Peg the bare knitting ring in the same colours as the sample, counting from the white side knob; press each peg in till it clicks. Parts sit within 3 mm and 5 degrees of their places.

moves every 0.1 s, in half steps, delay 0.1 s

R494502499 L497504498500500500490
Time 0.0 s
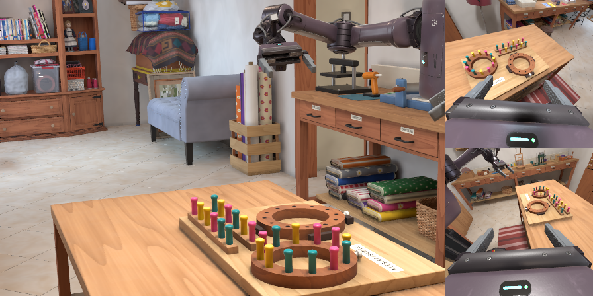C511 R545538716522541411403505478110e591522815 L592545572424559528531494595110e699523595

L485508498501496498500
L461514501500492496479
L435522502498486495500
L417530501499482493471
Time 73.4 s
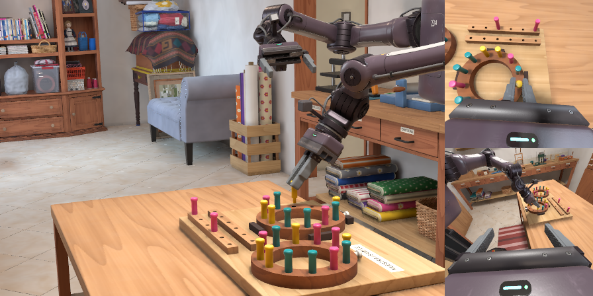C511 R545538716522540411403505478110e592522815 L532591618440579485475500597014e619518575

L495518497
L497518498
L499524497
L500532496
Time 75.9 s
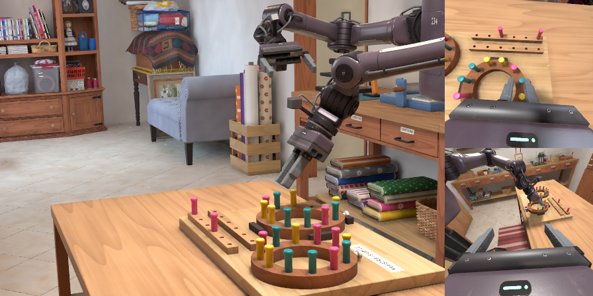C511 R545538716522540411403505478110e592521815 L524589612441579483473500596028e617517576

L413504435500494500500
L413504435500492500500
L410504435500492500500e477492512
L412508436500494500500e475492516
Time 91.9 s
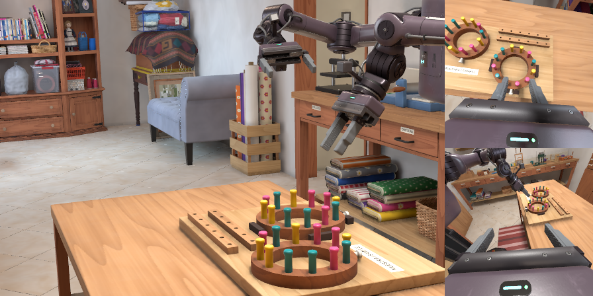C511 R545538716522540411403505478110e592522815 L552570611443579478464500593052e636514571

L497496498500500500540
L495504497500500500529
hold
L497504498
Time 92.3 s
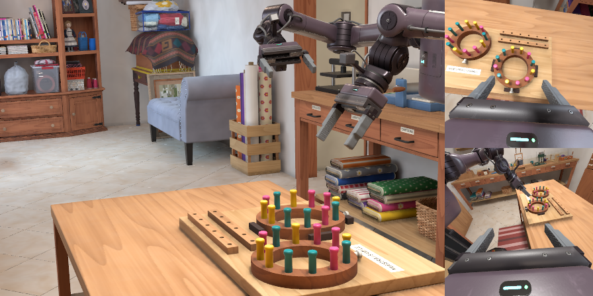C511 R545538716522540411403505478110e592522815 L553567611443579478464500593109e636514571

hold
hold
hold
hold
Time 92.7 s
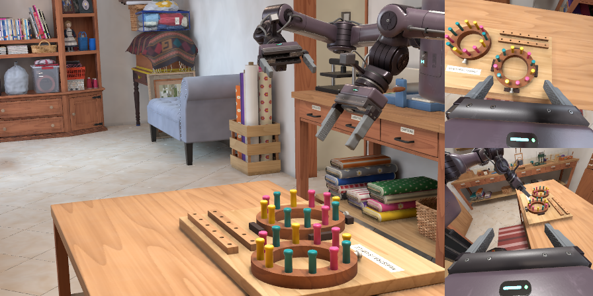C511 R545538716522540411403505478110e592522815 L554567611443579478464500593110e636514571

hold
hold
hold
hold
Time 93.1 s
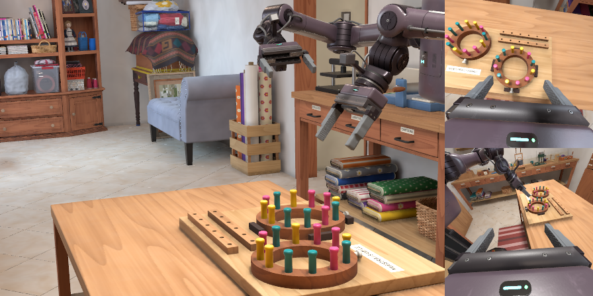C511 R545538716522540411403505478110e592522815 L553567611443579478464500593110e636514571

done
